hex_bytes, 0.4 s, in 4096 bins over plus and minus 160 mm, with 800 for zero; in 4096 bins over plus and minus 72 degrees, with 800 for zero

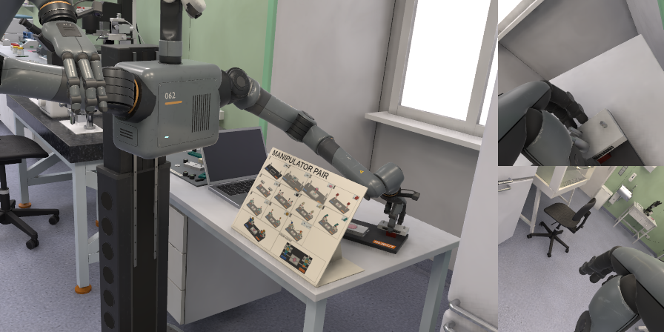R -285 183 891, 0 100 0, 62 0 -79, 96, tips 17 -13 122, 29 106 123, 6 107 125, -18 107 121. L 528 664 1517, 0 100 0, -52 0 -85, 47, tips 16 -14 124, 26 -77 125, 6 -78 125, -13 -42 57. Base. Camera 715, 2 31 95, 100 -7 0

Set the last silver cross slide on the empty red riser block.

8008008008008008000008008008008008008008008008008008008007FF7FA76B80080080074C80C7F780080080080080080080080280C860800800800
